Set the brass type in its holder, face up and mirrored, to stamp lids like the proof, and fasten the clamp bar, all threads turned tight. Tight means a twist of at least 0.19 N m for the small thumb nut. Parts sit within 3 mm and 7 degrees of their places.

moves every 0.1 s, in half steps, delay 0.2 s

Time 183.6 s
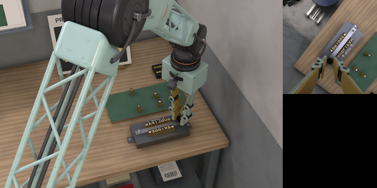C545 R535756479499600500426499567024e489597399

R500500500500562500500
R500500500500574500500
R498500501500578500500
R498500501498580501500
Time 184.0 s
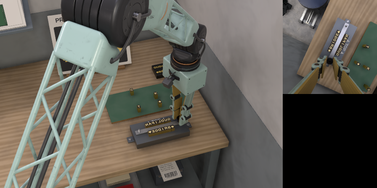C545 R535756479499600500448499585024e489597399

R498498501498580501500
R500498500500580500500
R500498500500580500500
R498498501498578501500
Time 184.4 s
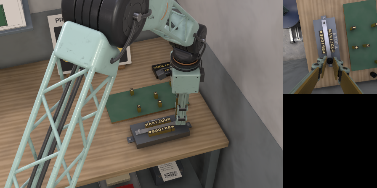C545 R535756479499600500506500600024e489597399

R498498501498578501500
R498498501500580500500
R498498501500580500500
R498498501498580501500
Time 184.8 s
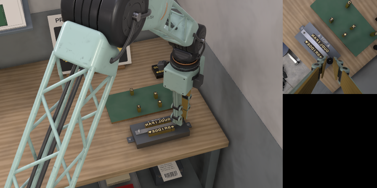C545 R535756479500600500561500579023e488597399

R500498500499580503500
R500498500501580502500
R500498500501580502500
R498498501498580501500
